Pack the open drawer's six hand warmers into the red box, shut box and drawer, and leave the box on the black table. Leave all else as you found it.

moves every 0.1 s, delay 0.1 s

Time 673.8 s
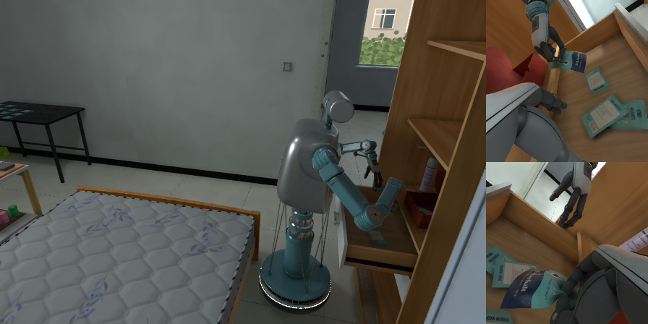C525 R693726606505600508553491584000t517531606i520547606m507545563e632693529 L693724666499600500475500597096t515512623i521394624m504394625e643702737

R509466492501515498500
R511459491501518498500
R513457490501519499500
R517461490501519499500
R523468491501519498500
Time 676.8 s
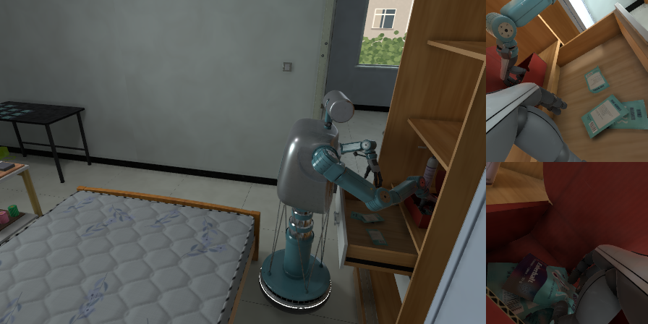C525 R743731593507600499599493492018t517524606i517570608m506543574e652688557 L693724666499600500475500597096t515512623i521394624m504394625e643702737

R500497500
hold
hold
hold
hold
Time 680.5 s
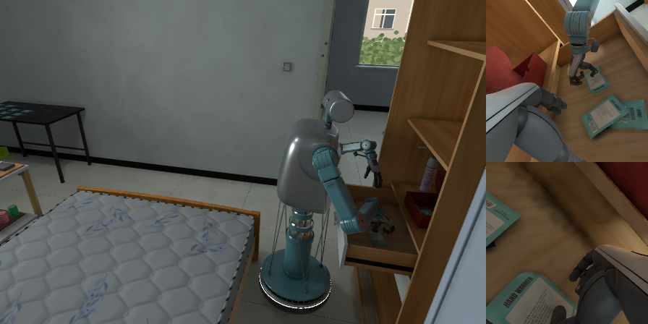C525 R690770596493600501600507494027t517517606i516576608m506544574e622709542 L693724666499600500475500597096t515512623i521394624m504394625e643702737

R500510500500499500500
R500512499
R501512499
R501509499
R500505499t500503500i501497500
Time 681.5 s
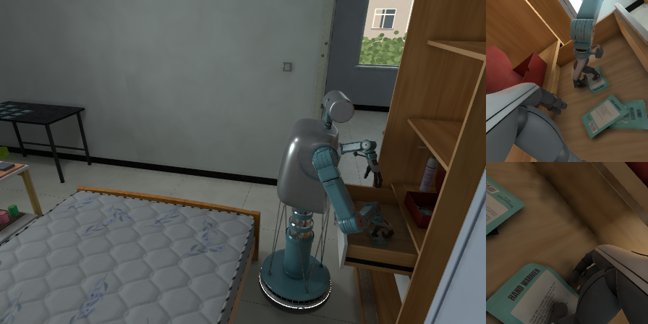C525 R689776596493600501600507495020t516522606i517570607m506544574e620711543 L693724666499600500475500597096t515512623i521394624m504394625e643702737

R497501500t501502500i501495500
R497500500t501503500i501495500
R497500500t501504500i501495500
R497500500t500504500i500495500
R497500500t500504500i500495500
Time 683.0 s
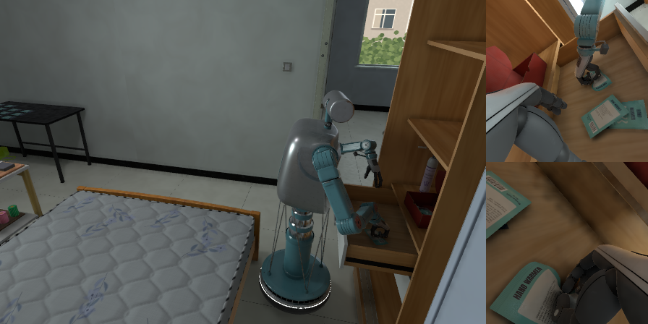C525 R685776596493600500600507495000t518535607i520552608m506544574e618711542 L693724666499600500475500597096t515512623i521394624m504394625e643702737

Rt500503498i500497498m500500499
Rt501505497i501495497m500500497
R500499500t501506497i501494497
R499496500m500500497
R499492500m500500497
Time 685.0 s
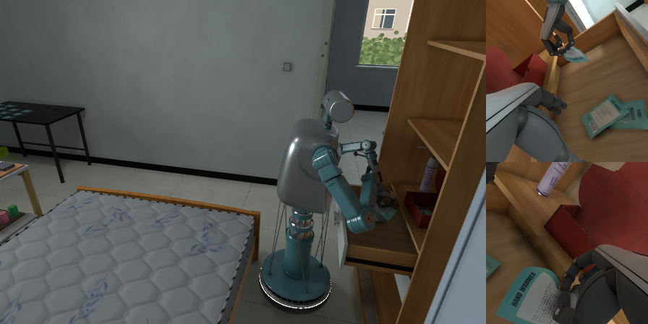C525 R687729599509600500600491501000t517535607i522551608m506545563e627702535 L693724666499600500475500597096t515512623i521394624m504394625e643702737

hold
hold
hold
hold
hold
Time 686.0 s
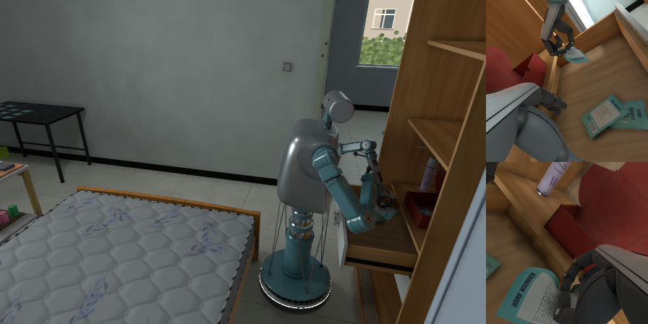C525 R687729599509600500600491501000t517535607i522550608m506545563e627702535 L693724666499600500475500597096t515512623i521394624m504394625e643702737

hold
hold
hold
hold
hold
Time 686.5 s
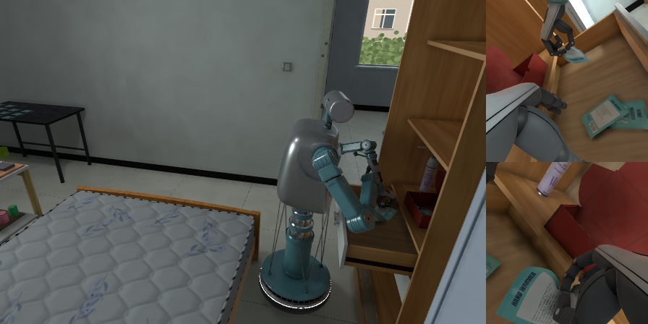C525 R687729599509600500600491501000t517535607i522550608m506545563e627702535 L693724666499600500475500597096t515512623i521394624m504394625e643702737

hold
hold
hold
hold
hold
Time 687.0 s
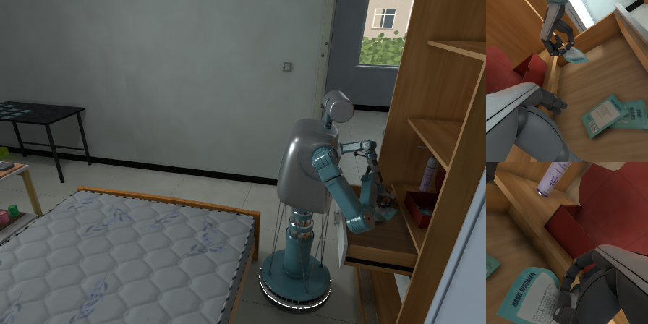C525 R687729599509600500600491501000t517535607i522550608m506545563e627702535 L693724666499600500475500597096t515512623i521394624m504394625e643702737

hold
hold
hold
hold
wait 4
R503494501
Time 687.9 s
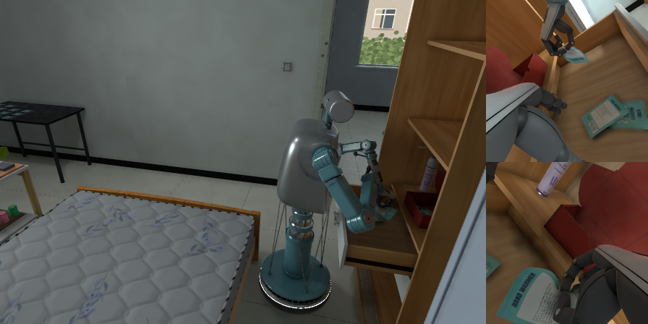C525 R687729599509600500600491501000t517535607i522550608m506545563e627702535 L693724666499600500475500597096t515512623i521394624m504394625e643702737

R507486502500499500500
R513473503500499499500
R518463505500499499500
R522457505500498499500
R525457505500498498500e529478509
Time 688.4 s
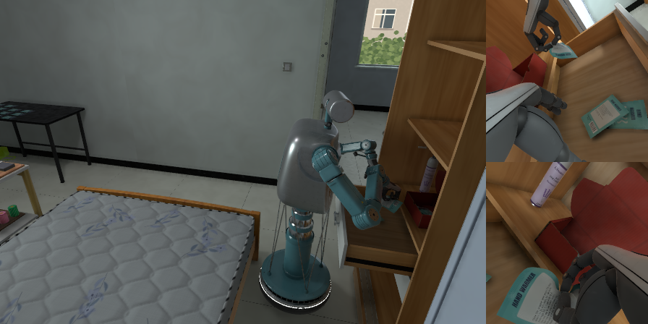C525 R695714601511599500599489503000t517535607i522550608m506545563e636697539 L693724666499600500475500597096t515512623i521394624m504394625e643702737

R531463502e526477508
R538472499500499498500e521479507
R545482495500498498500
R549488492500498498500
R551491492
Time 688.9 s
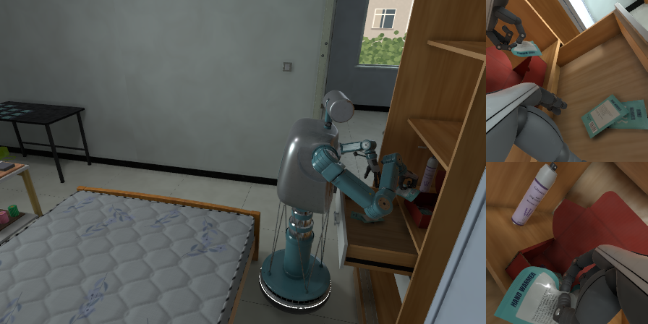C525 R716700600513599500599487506000t517535607i522550607m506545563e648686543 L693724666499600500475500597096t515512623i521394624m504394625e643702737

R551494491500499498500
R548501492500501499500
R543510493500504501500
R535524494500508503500
R526537496500510504500
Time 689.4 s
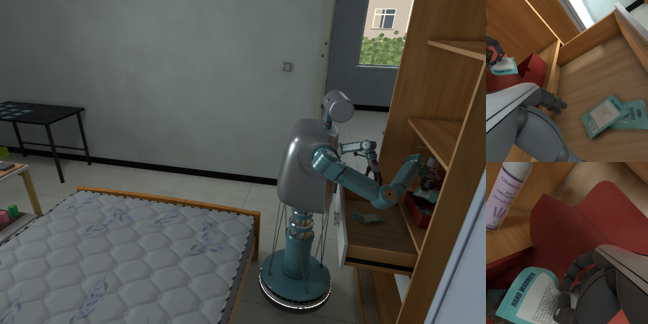C525 R740703596511599500599489500000t517535607i522550607m506545563e655680552 L693724666500600500475500597096t515512623i521394624m504394625e643702737

R515545497500508503500
R508547498500505502500e497512510
R504544499e496512507
R503537500e495511506
R502526500
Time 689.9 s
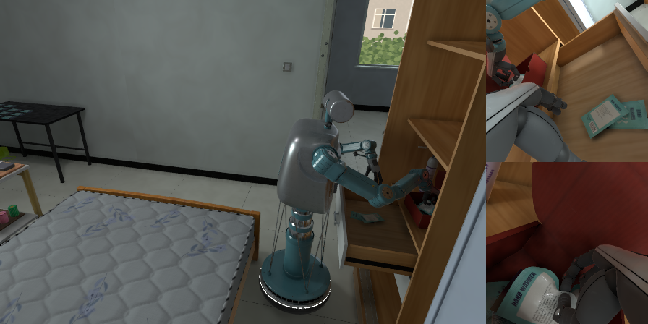C525 R745725595507600499599493492000t517535607i522550607m506545563e655684559 L693724666499600500475500597096t515512623i521394624m504394625e643702737

R501516500
R500507500t501502498i498500498m500500502
Rt501495500i497510500m500499506
Rt500491499i496518501m500497509
Rt500488501i497519501m500499508
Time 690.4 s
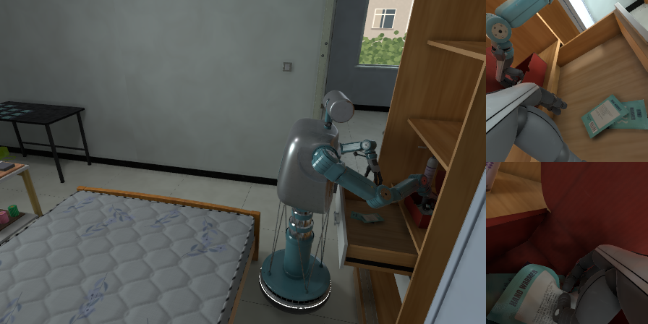C525 R745729595507600499599493492005t517531606i519559608m506543568e654686560 L693724666499600500475500597096t515512623i521394624m504394625e643702737

Ri498512500m500500506
Rt500496500i499504499
hold
hold
R500499500
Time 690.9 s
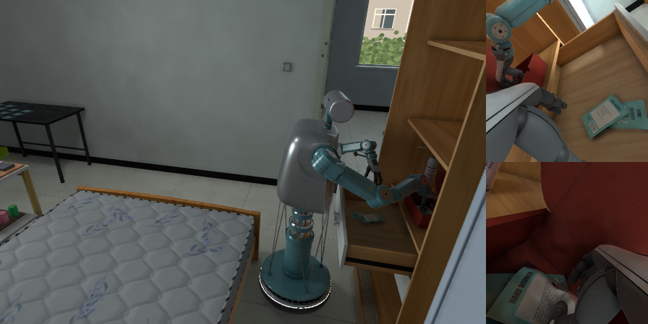C525 R745729595507600499599493492018t517524606i517570607m506543574e654686560 L693724666499600500475500597096t515512623i521394624m504394625e643702737

R500497500
hold
hold
hold
hold
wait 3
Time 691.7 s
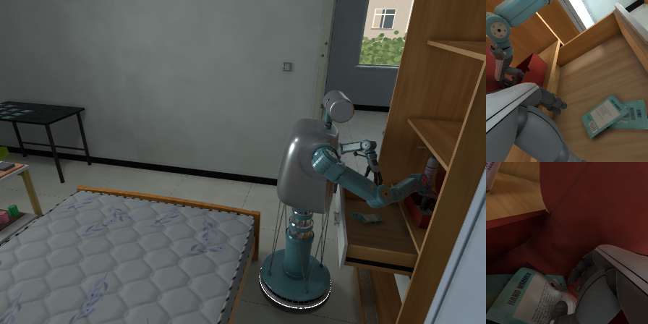C525 R745729595507600499599493492018t517524606i517570607m506543574e654686559 L693724666499600500475500597096t515512623i521394624m504394625e643702737

R497494500t499497500i499502500
R493487501500498500500i499503500
R490475501500495500500t499492501i499508501
R488464501500491499500t498488509i498512509
R485460502499487499500t499486514i499516517
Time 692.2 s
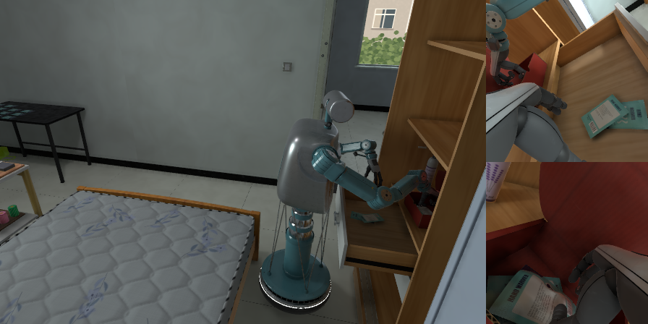C525 R741718595508600500600492500030t516516609i516578610m506543574e653685554 L693724666499600500475500597096t515512623i521394624m504394625e643702737

R480464502499484499500t498487516i500510515
R473472503499482500500t502493510e493494474
R467481503500482500500t501497504i500501502
R463488505500481500500t502499501
R463493507499481499500t500500499i500498497
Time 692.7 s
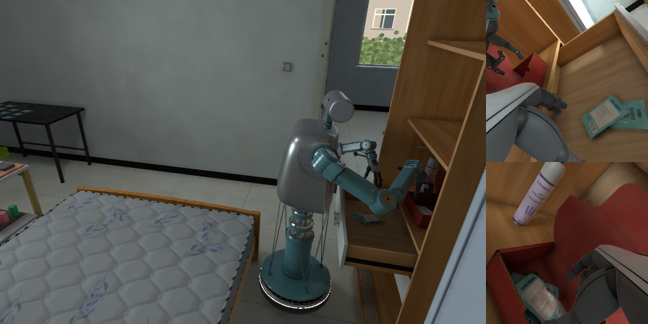C525 R726705597510599501594490531048t516504625i515590625m506543574e649683541 L693724666499600500475500597096t515512623i521394624m504394625e643702737

R466502510499481499500t499505493i500491487
R471511514500481500500t500512484i501489483
R476520518500481500500t500511484i501491487
R479526522499481500500t499504491i500498494
R481529523499481500500t500503495i500498498
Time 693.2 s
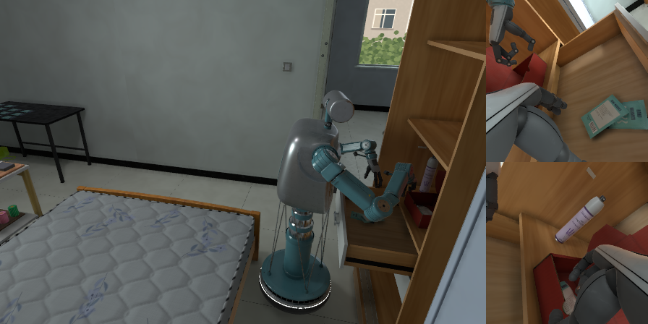C525 R711711605511599503578489562030t516516609i516577608m506543574e643688537 L693724666499600500475500597096t515512623i521394624m504394625e643702737

R481529523500481499500t499502499
R481529523500482499500t500501498
R481529523499482499500t500501499i500498500
R481529523499481499500i500500501
R481529523500481499500i500501500
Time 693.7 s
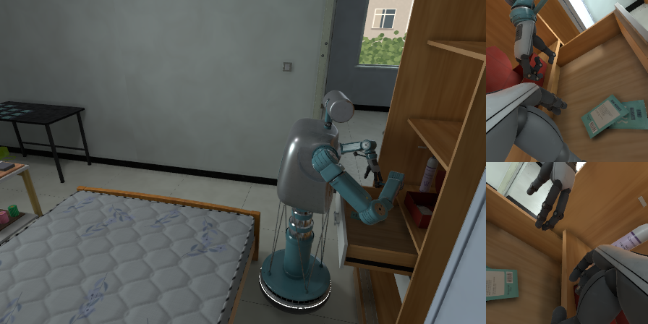C525 R701727618511599505551489585027t516518607i516575608m506543574e640694540 L693724666499600500475500597096t515512623i521394624m504394625e643702737

R483530521500482499500i500501500
R487533519499482499500
R493537516499481499500
R499540513500481499500
R504543510500481499500
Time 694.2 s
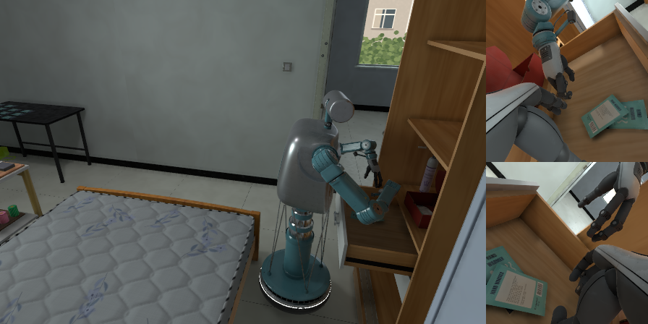C525 R696746628511599508519490598027t516518607i516576608m506543574e641698547 L693724666499600500475500597096t515512623i521394624m504394625e643702737

R506544509499481499500
R507543508499482498500
R507539506499484498500
R505529504499488499500
R503518503499493499500
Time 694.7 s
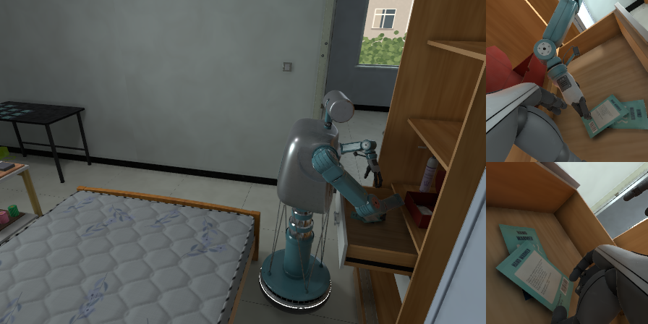C525 R699767632509599511489490599027t516518607i516576608m506543574e645699565 L693724666499600500475500597096t515512623i521394624m504394625e643702737

R502509501500497499500
hold
hold
R500500499499500500500
hold
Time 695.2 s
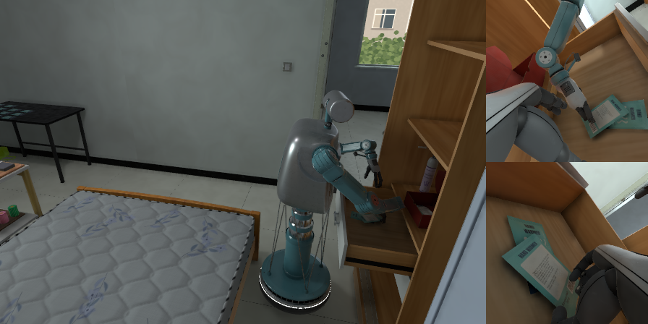C525 R699769632509599511486491599027t516518607i516576608m506543574e645699568 L693724666499600500475500597096t515512623i521394624m504394625e643702737

hold
R500502500
R500504501
R499507502501500500500
R500510501501499500500e502498507
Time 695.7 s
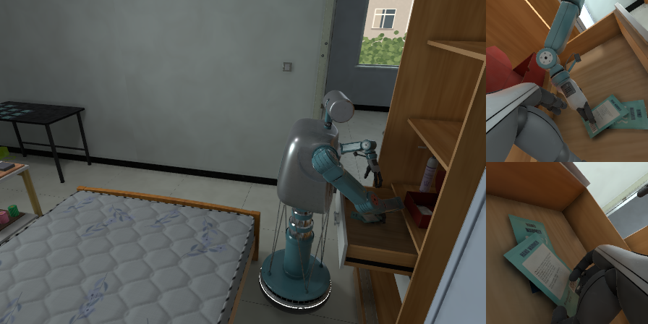C525 R699771632509599511486491599027t516518607i516576608m506543574e645699569 L693724666499600500475500597096t515512623i521394624m504394625e643702737

R500512501e503497509
R500511501e502498509
R499509501501500500500e501499507
R499505501t500503500i500497500e502498505
R500503501t501505500i501495500e502498503
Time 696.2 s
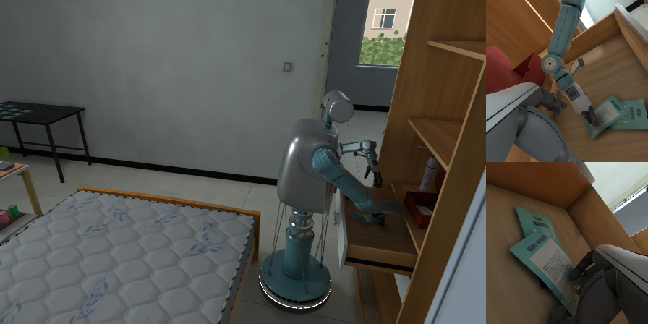C525 R699775633509599512485489598026t516518607i516575607m506543574e646698573 L693724666500600500475500597096t515512623i521394624m504394625e643702737

R500502502e502498502
R500501502i501495500
R499501503i500495500
R499501503i500495500
R499501502t499496500i500496501e502497501
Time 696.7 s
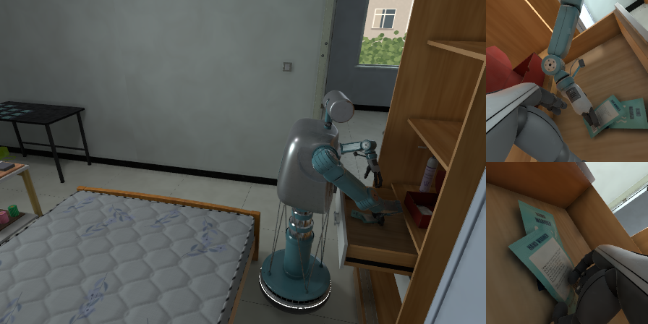C525 R699775634509599512485489598018t517522606i517568607m506543574e647698574 L693724666499600500475500597096t515512623i521394624m504394625e643702737

R499501502i501496501e503496500
R499501502t500497500i501495500
R499500503i501495500
Ri500495500
R500500503i500495500
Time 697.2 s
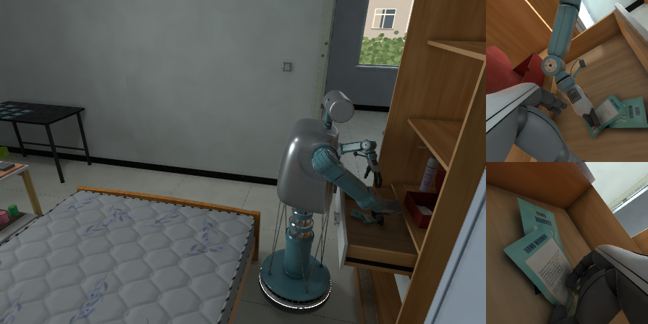C525 R699775635509599512485489598019t516519606i518561608m506543574e648696574 L693724666499600500475500597096t515512623i521394624m504394625e643702737

R499500503i500495500
R499500503i501495500
R500501502i501495500
R500500502i501495500
R499500502i500495500
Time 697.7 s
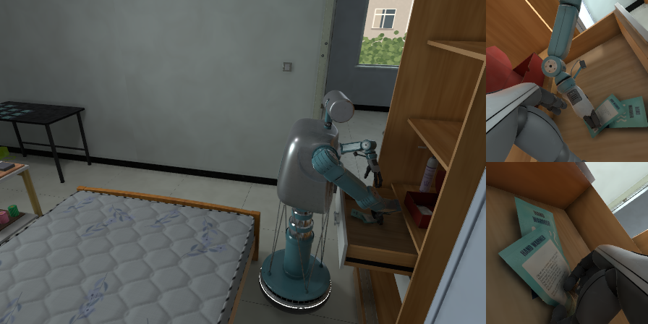C525 R698775637509599512485489598015t517519607i519555608m506543574e648696575 L693724666499600500475500597096t515512623i521394624m504394625e643702737

R499500502i500495500
R500500503i501495499
Ri501495499
Rt500504500i500498499
Rt500507499i500497498m500500497
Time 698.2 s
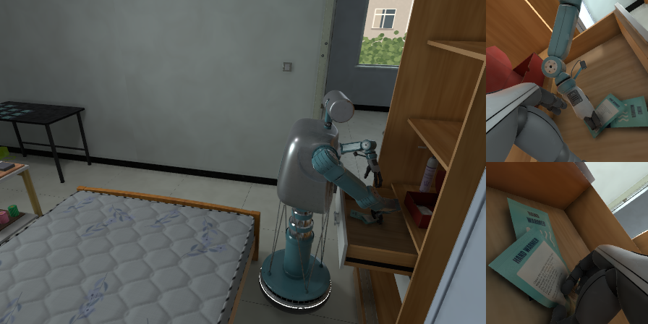C525 R698775638509599512485489598012t516519607i520549607m506543574e648696576 L693724666499600500475500597096t515512623i521394624m504394625e643702737

Rt501508498i501496497
R500499501t501506498m500500497
R500497501t501505499i501496498m500500497
R501493501t500504500m500500497
R501490500500501500500m500500497
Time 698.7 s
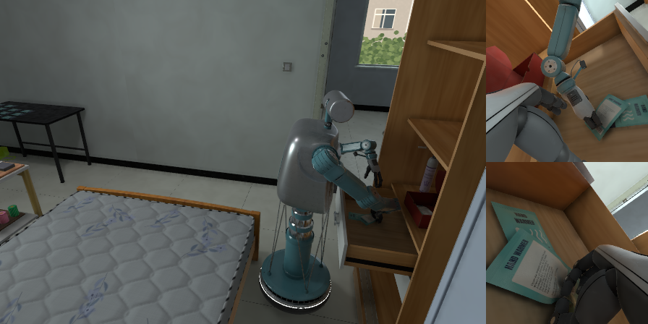C525 R698774638509599512485489598001t517528606i520545605m506543569e648696575 L693724666499600500475500597096t515512623i521394624m504394625e643702737

R501484500500504501500t500503499m500500497
R501478500500507501500t500503499m500500497
R499472496500511502500m500500497
R497467491500514502500m500500497
R495465485500516503500t500502499m500501498
